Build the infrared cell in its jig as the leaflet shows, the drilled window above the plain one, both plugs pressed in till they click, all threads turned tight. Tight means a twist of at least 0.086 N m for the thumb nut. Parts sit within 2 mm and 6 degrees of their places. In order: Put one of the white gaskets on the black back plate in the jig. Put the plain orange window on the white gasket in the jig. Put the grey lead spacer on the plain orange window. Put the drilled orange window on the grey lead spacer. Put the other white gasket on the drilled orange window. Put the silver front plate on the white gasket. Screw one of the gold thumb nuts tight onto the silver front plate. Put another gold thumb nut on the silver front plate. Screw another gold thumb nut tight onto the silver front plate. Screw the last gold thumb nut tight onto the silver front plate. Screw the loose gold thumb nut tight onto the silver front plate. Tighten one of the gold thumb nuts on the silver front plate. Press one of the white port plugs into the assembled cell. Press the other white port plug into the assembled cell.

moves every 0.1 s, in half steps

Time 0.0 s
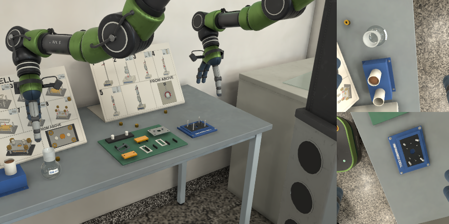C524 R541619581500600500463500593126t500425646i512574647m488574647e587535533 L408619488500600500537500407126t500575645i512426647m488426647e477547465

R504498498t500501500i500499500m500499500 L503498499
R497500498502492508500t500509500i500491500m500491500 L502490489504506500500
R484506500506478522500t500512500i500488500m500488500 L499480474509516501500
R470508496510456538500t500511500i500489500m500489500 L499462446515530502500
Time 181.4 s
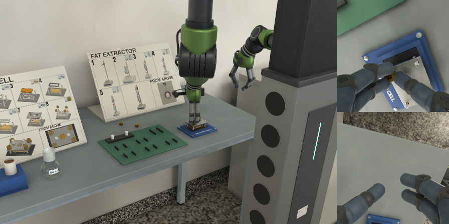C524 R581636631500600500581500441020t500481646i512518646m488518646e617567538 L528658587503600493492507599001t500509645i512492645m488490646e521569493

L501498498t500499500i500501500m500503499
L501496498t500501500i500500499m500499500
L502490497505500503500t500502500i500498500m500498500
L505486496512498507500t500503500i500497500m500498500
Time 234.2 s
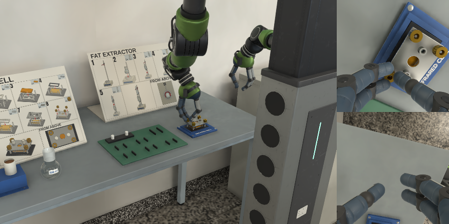C524 R581636631500600500581500441020t500481646i512518646m488518646e617567538 L524658594502600498581497441001t500509644i512492646m488490646e517563529

L498500496499646502500
L498500496499646502500
L497498498498644503500
L497500498498644503500
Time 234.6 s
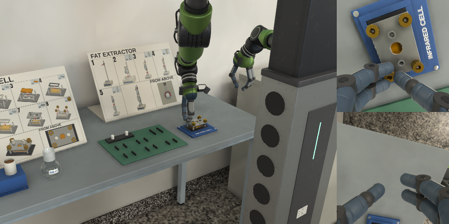C524 R581636631500600500581500441020t500481646i512518646m488518646e617567538 L524658593500600498509498400001t500509644i512492646m488490646e521559537

L497500498501644503500
L497500501501646503500
L497500501501646503500
L497500501502646504500
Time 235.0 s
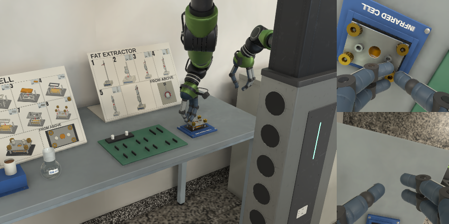C524 R581636631500600500581500441020t500481646i512518646m488518646e617567538 L523658593498600499431498428001t500510644i512493646m488491646e526562531

L497502501503646502500
L500502500503648502500
L500502496501648503500i500507498m500501500
L499504490500648504500i500510497
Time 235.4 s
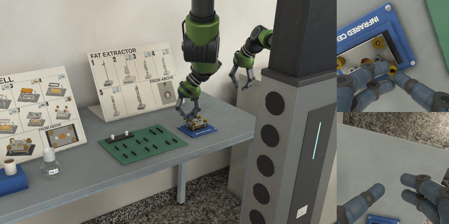C524 R581636631500600500580500441020t500481646i512518646m488518646e617567538 L523658596499600502400499504000t500509644i512487647m488496643e525567516

L498504485500648504500
L496504488502648501500
L494506490503636502500
L494506494504616500500
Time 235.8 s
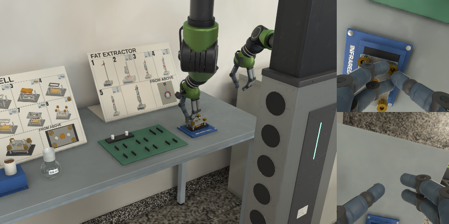C524 R582636631500600500581500441020t500481646i512518646m488518646e617567538 L524658595500600502437499578000t500507643i512487648m488495644e522569501

L495506497504598500500i500511496
L496504500504582500500
L493504500504554500500
hold
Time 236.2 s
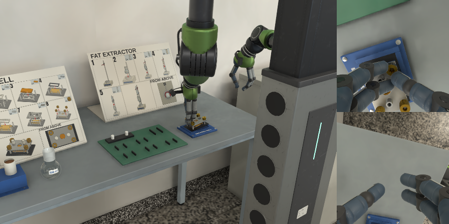C524 R582636631500600500581500441020t500481646i512518646m488518646e617567538 L524658594501600502479498598000t500506643i512486648m488495644e521569496

hold
hold
Lt500498500
hold
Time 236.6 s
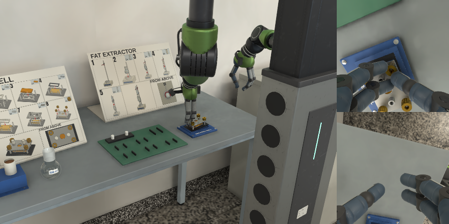C524 R582636631500600500581500441020t500481646i512518646m488518646e617567538 L524658594502600503486497599000t500506643i512485648m488495644e521569496

hold
Li500514495
hold
hold
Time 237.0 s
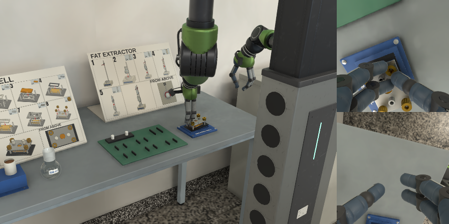C524 R582636631500600500581500441020t500481646i512518646m488518646e617567538 L524658594502600503486497599000t500506643i512485648m488495644e521569496

L493502500t500499500i500509497
L493500500i500503499
L493494500498500503500t500501500i500499500m500499500
L495488501495494504500t500502500i500498500m500497500
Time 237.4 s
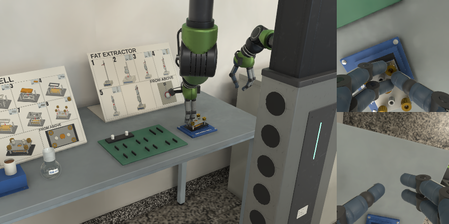C524 R582636631500600500581500441020t500481646i512518646m488518646e617567538 L524657594502600502486498599000t500507643i512483649m488495644e521569496

L496490500493468503500t500503500i500498500m500496500
L498492499497438501500
L498494499500414500500t500503501i500500499m500497501
L500496500502392501500t500504502i500502499m500496502
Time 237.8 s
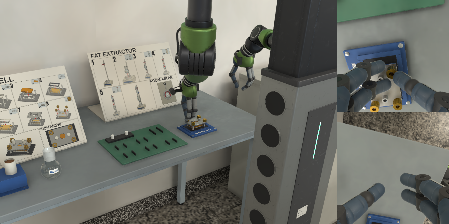C524 R581636631500600500581500441020t500481646i512518646m488518646e617567538 L523656594501600499458501591006t500510644i512482648m488491644e521569498

L498498499502374501500t500504502i500503499m500496502
L497498501501360503500t500504501i500503499m500496501
L498498499501356503500
L499498497499354502500
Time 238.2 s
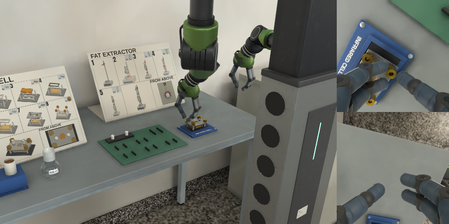C524 R581636631500600500581500441020t500481646i512518646m488518646e617567538 L523656594501600500406501535011t500514645i512485647m488487646e524568509

L500498496499356502500
L501496494498356499500
L503496495498356499500
L503498495498356499500
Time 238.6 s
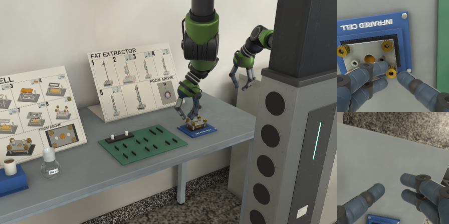C524 R581636631500600500581500441020t500481646i512518646m488518646e617567538 L523656594500600502412501452012t500515645i512485647m488486646e526565523

L503498495497356498500
L503498495497356498500
L504498498498354496500
L504498498499354497500
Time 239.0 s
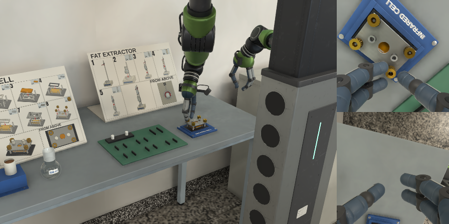C524 R581636631500600500581500441020t500481646i512518646m488518646e617567538 L523656593499600501478501402012t500515645i512485647m488486646e523561533

L505498499499356497500
L504498498499356497500
L505500499499356497500
L503500499501354498500
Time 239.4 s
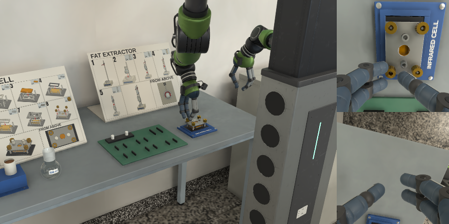C524 R581636631500600500581500441020t500481646i512518646m488518646e617567538 L524656593499600500551501414012t500515645i512485647m488486646e519562530

L503500502501354498500
L502498501502354497500
L502498501504356498500
L502498501503356499500
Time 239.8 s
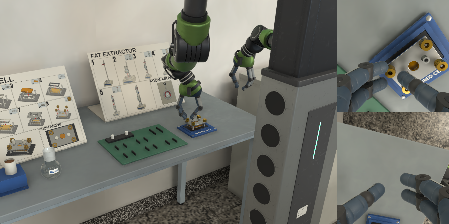C524 R581636631500600500581500441020t500481646i512518646m488518646e617567538 L524656594499600499600501493012t500515645i512485647m488486646e518567517

L501498503503356499500
L498498503503356499500
L498498503504360500500
L498498503504374500500
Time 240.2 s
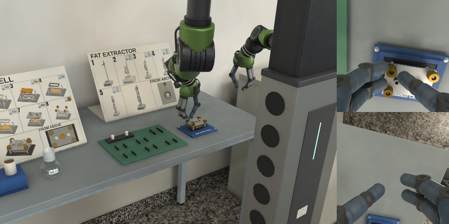C524 R581636631500600500581500441020t500481646i512518646m488518646e617567538 L524656594500600498578502562012t500515645i512485647m488486646e520569503

L499498502506390501500
L499498502503404502500
L501502503504430500500
L502508501t500498500i500503499m500501500
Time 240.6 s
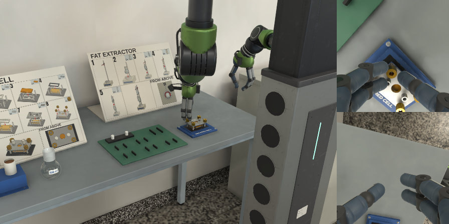C524 R581636631500600500581500441020t500481646i512518646m488518646e617567538 L523656594500600499520501598012t500515645i512486647m488486646e521569497

L502510501t500495500i500506499m500504500
L501508498i500505500
Lt500495500i500504500
Lt500495500i500505500m500503501
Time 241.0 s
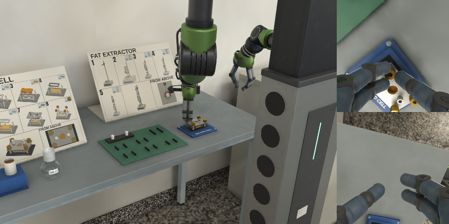C524 R581636631500600500581500441020t500481646i512518646m488518646e617567538 L523657595501600500514500599005t500511645i512489647m488489646e521569497

Lt500501500i500506500m500503501
Lt500501500m500499501
Lt500496498i500503498m500501499
Lt500491497i500504497m500502499
Lt500492497i500505497m500503499
hold
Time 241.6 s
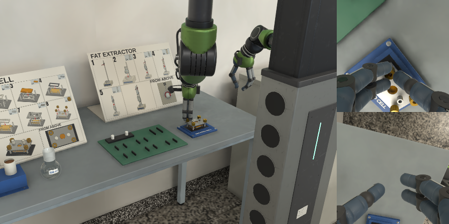C524 R581636631500600500581500441020t500481646i512518646m488518646e617567538 L523657595501600500514500599001t500509645i512490647m488491646e521569497

hold
L500502496499530502500
L501504494499560502500
L502504497500582500500
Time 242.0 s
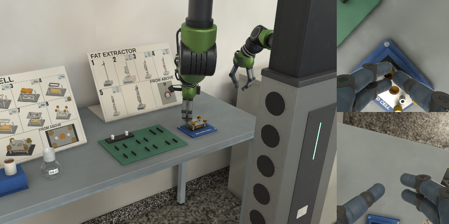C524 R581636631500600500581500441020t500481646i512518646m488518646e617567538 L524657595500600500527500596000t500508645i512490647m488492645e521569498

L503504495500602500500
L503502495501620498500
L501502494501634498500
L501502494499642497500
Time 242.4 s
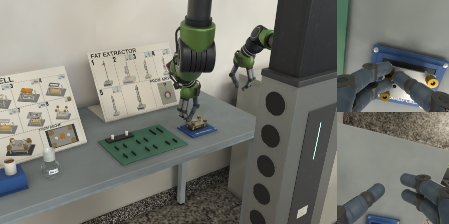C524 R581636631500600500581500441020t500481646i512518646m488518646e617567538 L524658594499600500580501560000t500509645i512490647m488493645e520569505

L500502496499646497500
L500502496499646497500
L500502496499646497500
L498502496498646499500
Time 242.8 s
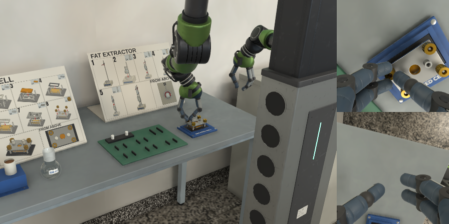C524 R581636631500600500581500441020t500481646i512518646m488518646e617567538 L524658594499600501598501479000t500509645i512490647m488493645e518566519

L498502496498646499500
L498502496497646498500
L499500497497646498500i500504499m500499501
L498500499497646501500
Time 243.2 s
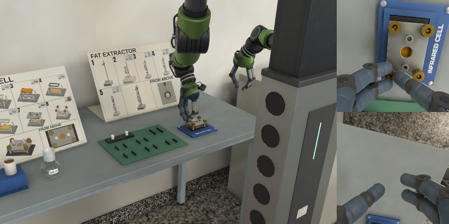C524 R581636631500600500581500441020t500481646i512518646m488518646e617567538 L523658593500600501548501412000t500509645i512491647m488493645e519562532

L498500499497646501500
L498502499497646501500
L498502499497646501500
L500502500498646499500
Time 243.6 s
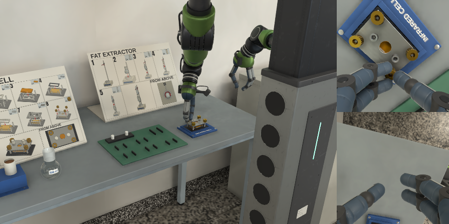C524 R581636631500600500581500441020t500481646i512518646m488518646e617567538 L523658593500600501466501406000t500509645i512490647m488493645e524561533

L499502502500646500500
L500502500500646500500
L500502500499648502500
L500502500501648503500
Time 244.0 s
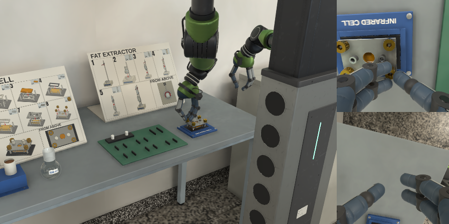C524 R581636631500600500581500441020t500481646i512518646m488518646e617567538 L522658594501600500407501465000t500509645i512490647m488493646e526565523

L502502501501648503500t500493498i500505498m500501499
L503502499502646501500
L503502499500646500500
L504502498500646500500
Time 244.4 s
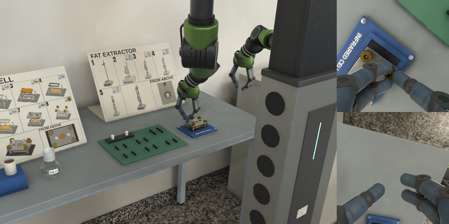C524 R581636631500600500581500441020t500481646i512518646m488518646e617567538 L523658595501600499412501548000t500509645i512490647m488493645e523568508

L504502498502634501500
L502502497503618502500
L502502497503602499500
L500502496503576499500
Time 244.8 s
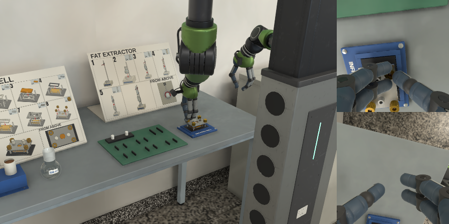C524 R581636631500600500581500441020t500481646i512518646m488518646e617567538 L523658595500600499460501592000t500508645i512490647m488493645e521569499

L499502497503546499500
hold
hold
hold
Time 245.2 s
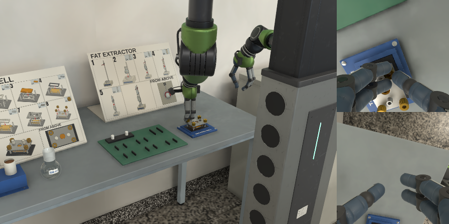C524 R581636631500600500581500441020t500481646i512518646m488518646e617567538 L523658595500600500486500599000t500507645i512490647m488492645e521569498

hold
L498500496t500497498i500504498m500501500
L499496495t500499500i500501500
L499492495t500501500i500499500m500499500
L499488497500494500500t500502500i500498500m500497500
